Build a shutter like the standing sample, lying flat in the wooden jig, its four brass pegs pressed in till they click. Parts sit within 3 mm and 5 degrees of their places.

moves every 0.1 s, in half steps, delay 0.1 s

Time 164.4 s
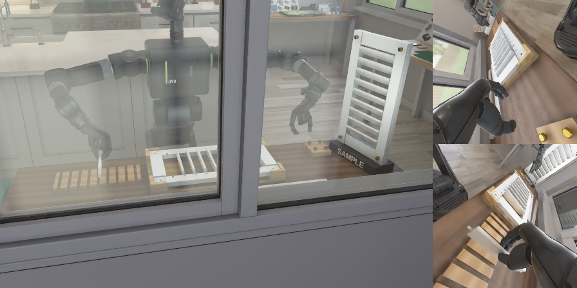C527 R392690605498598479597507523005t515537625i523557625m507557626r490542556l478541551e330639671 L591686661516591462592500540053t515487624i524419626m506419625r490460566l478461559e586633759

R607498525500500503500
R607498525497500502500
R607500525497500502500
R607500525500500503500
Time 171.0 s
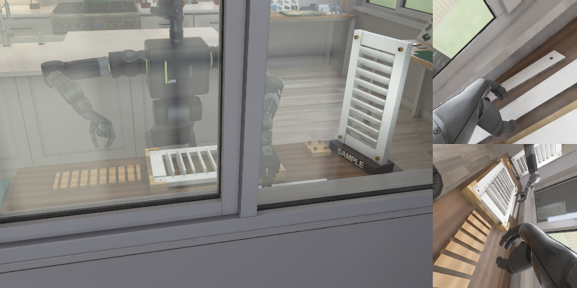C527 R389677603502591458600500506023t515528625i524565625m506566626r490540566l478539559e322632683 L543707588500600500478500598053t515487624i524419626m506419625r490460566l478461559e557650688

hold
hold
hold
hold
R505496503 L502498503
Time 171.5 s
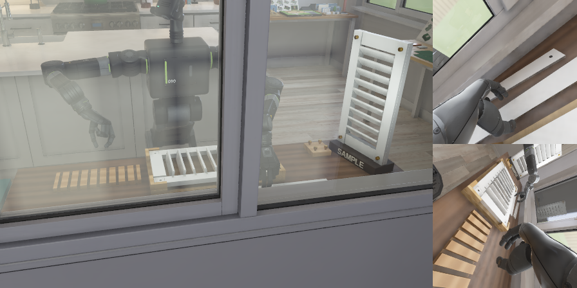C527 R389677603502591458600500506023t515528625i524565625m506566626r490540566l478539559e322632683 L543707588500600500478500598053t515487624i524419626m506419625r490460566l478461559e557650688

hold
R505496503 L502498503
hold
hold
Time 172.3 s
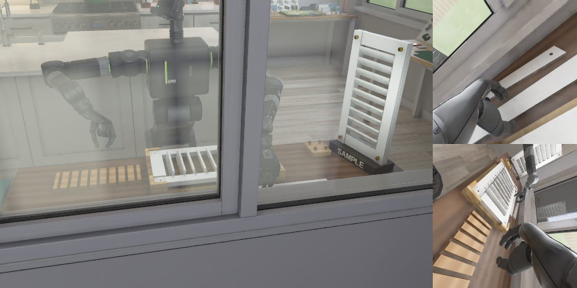C527 R389677603502591458600500506023t515528625i524565625m506566626r490540566l478539559e323632683 L543710588500600500478500598053t515487624i524419626m506419625r490460566l478461559e557650688

L500520503
L500514500
L500508500
hold
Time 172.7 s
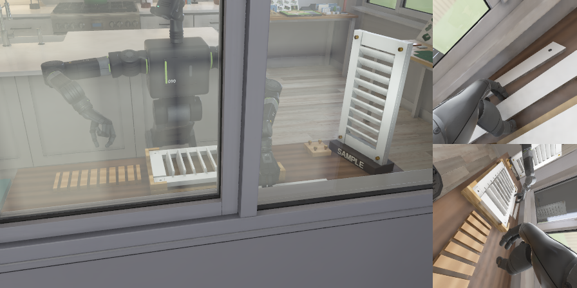C527 R389677603502591458600500506023t515528625i524565625m506566626r490540566l478539559e323632683 L543714588500600500478500598052t515487624i523421625m506419625r490460566l478461559e556652688

Li500498500
hold
R501498502 Lt500497500i500502500m500502500
Lt500491500i500508500m500508500
Lt500488500i500512500m500512500
Lt501488500i500511500m500511500
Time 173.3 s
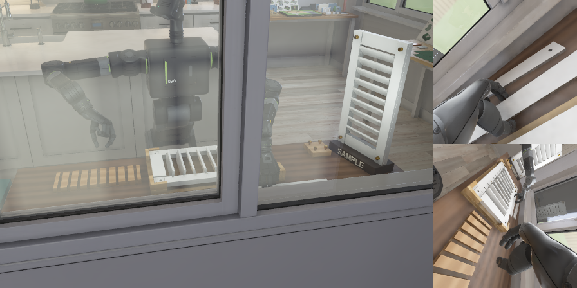C527 R389677603502591458600500506023t515528625i524565625m506566626r490540566l478539559e323632683 L543714588500600500478500598049t514486624i523422625m506422625r490460566l478461559e556652688

Lt501500500i500501500m500499500
Lt501489498i499504499m500503499r500500498l501500499
Lt502477495i499509498m500509497r500500497l501500497
Lt503468491i499514496m500514495r500500497
L502502506t503470492r500500497l501500497
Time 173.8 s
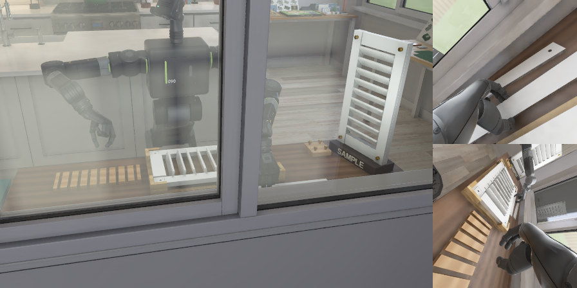C527 R389677603502591458600500506023t515528625i524565625m506566626r490540566l478539559e323632683 L543714588500600500478500598039t514482624i523427626m506427625r490460565l479461558e556652688

L504490505t503469491i498517496m499515495r500500497
L502470503500500500500m499516495r500500497l500500498
L501440502r500500497l500500498
L500418503
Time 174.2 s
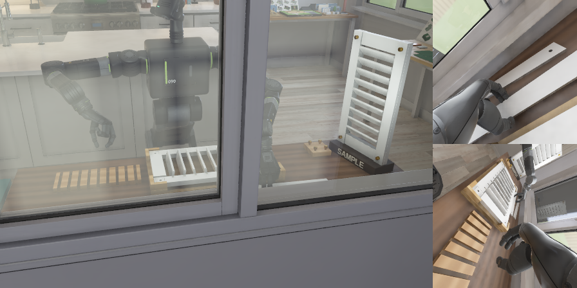C527 R389677603502591458600500506023t515528625i524565625m506566626r490540566l478539559e323632683 L543711588500600500478500598038t515481624i524428625m506428625r490460561l479461555e557651688

L493408511m499515495r500499497l500499498e518456503
L480412523e522456508
L458440546503500500500e525474518
L440472566506500501500r499499499l500499499e525490521
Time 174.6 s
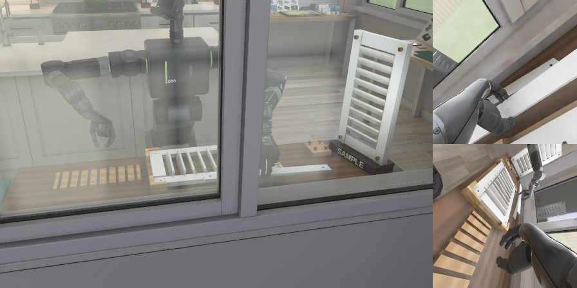C527 R389677603502591458600500506023t515528625i524565625m506566626r490540566l478539559e322632683 L541694590500600500478500598038t515481624i523428625m506428625r490460558l479460552e561643689

L430490576506500501500e522500524
L429494577506500501500e517498518
L426496577507500502500r500499499l500499499e510498513
L429498577507500502500e505502506
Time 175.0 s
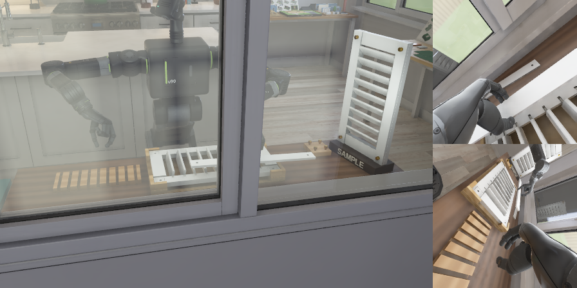C527 R389677603502591458600500506023t515528625i524565625m506566626r490540566l478539559e323632683 L527690605500600502478498597038t515481624i523428625m506428625r490459557l478459551e566642694

L426496577506500501500e501502502
L427496579506500501500e496502495
L426494577507500502500e494500492
L427496579507500502500
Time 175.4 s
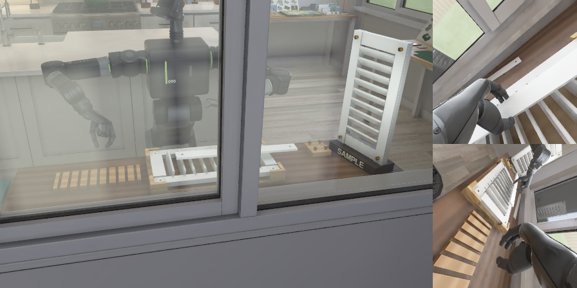C527 R389677603502591458600500506023t515528625i524565625m506566626r490540566l478539559e323632683 L512689621499600506477494597038t515481624i523428625m506428625r490458556l478458551e567642695

L426496580506500501500
L426496577507500499500
L427496576
L429498575507500502500e467506468
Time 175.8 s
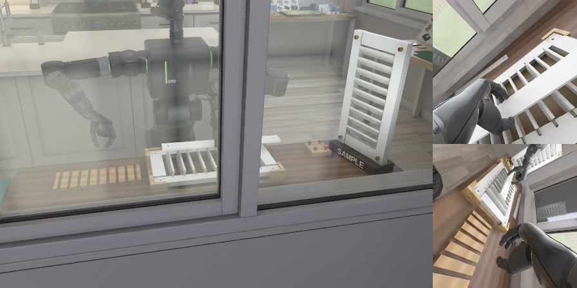C527 R389677603502591458600500506023t515528625i524565625m506566626r490540566l478539559e323632683 L496688638499600510477490597038t515481624i523428625m506428625r490458556l478458551e563643692

L434506571507500502500
L445514559
L466526537503500500500
L487530516
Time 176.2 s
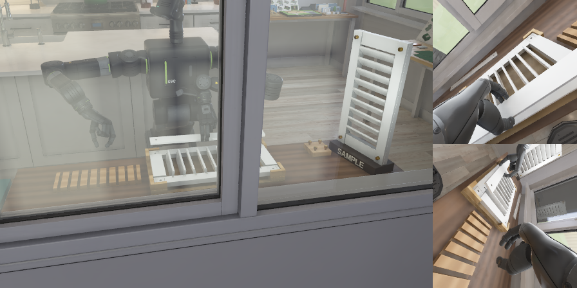C527 R389677603502591458600500506023t515528625i524565625m506566626r490540566l478539559e323632683 L482690652498599513477487596038t515481624i523428625m506428625r490458556l478458551e556646685

L500518503
L501506502
hold
hold
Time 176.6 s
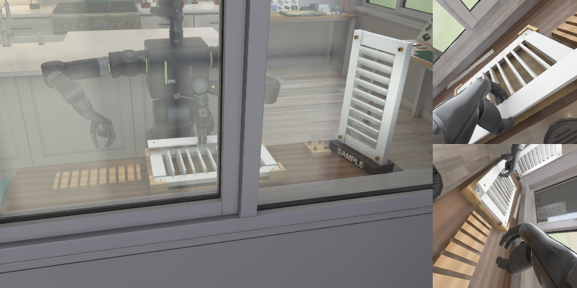C527 R389677603502591458600500506023t515528625i524565625m506566626r490540566l478539559e323632683 L481694654498599514477486596038t515481624i523428625m506428625r490458556l478458551e554649685

L500512500498502501500
L500524500498502504500
L501524502
L502516503498500501500
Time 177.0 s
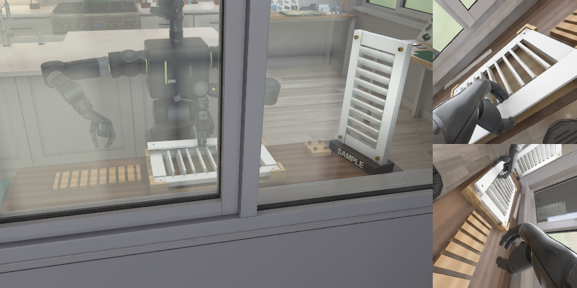C527 R389677603502591458600500506023t515528625i524565625m506566626r490540566l478539559e323632683 L480698654496599513478486597038t515481624i523428625m506428625r490458556l478458551e555651686

L507506505
L511502504t502469491i499516496r500499500
L510502503500500497500
L504506502
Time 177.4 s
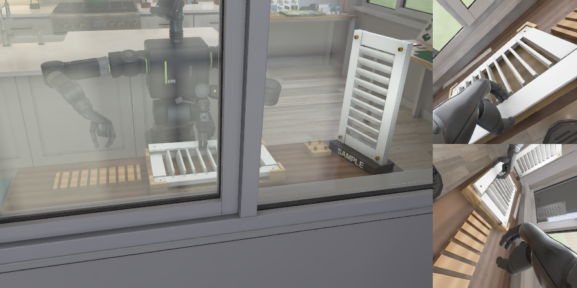C527 R389677603502591458600500506023t515528625i524565625m506566626r490540566l478539559e323632683 L481700654497599513478487597038t515481624i524428625m506428625r490457556l478458551e556652688

L503508500501500494500
L503508498
L504504489500500497500
L505500483e497490492
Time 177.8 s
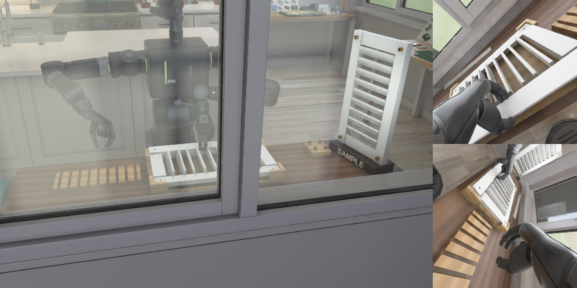C527 R389677603502591458600500506023t515528625i524565625m506566626r490540566l478539559e323632683 L482701654499599513478487597038t515481624i524428625m506428625r490457556l478458551e555653687

L503502488490500497500
L500504500482500497500
L498504507481500495500
L499504508486500496500
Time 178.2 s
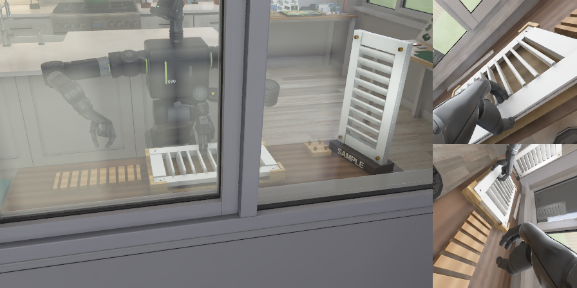C527 R389677603502591458600500506023t515528625i524565625m506566626r490540566l478539559e323632683 L482702652501600505477495597038t515481624i524428625m506428625r490457556l478458551e554652686

L497502510490500497500
L497500510
hold
L499500506503502500500
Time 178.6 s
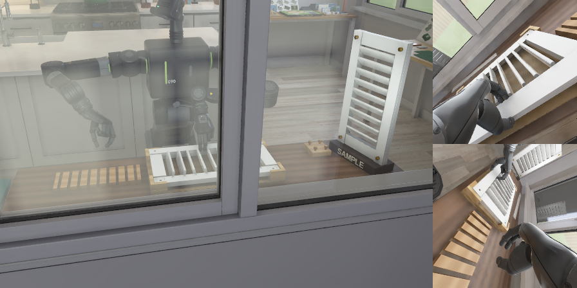C527 R389677603502591458600500506023t515528625i524565625m506566626r490540566l478539559e323632683 L481702652503600499477502597038t514481624i524428625m506428625r490457556l478458551e553654686

hold
hold
L501500504t501477494i499512497m500512496
L500498503t500492499i500504499m500504499
Lt500501500i500499500m500499500
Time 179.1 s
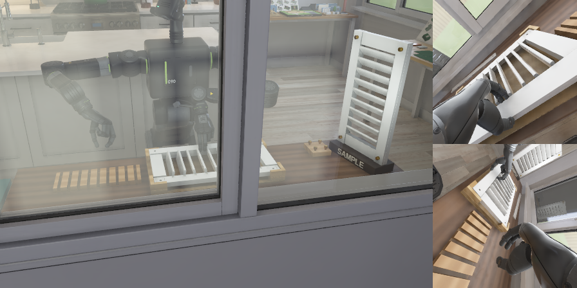C527 R389677603502591458600500506023t515528625i524565625m506566626r490540566l478539559e323632683 L481702652503600500478501597039t514481624i524427625m506427626r490457556l478458551e553654686

L500494503t500501500i500499500m500499500
L501480502t500502500i500499500m500499500
L504462499t500502500i500498500m500498500
L520448487497500500500t500505500i500495500m500495500r500501501l500501501
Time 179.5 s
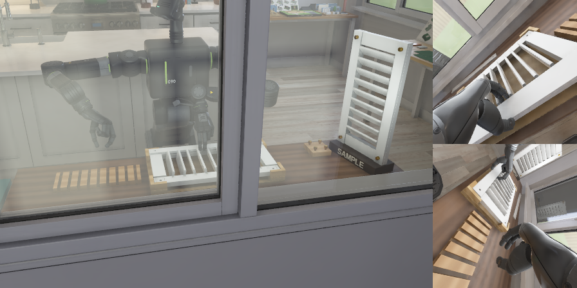C527 R389677603502591458600500506023t515528625i524565625m506566626r490540566l478539559e323632683 L481700652503600500478501598043t514483624i524425626m506425626r490457556l478458551e553653686

L540444470t500505500i500494500m500494500r500501504e531456513
L559464453496502501500l501502505e548460531
L575484437493504501500t501501500r500501507l501501504
L583496431493504501500r500501505l501501506
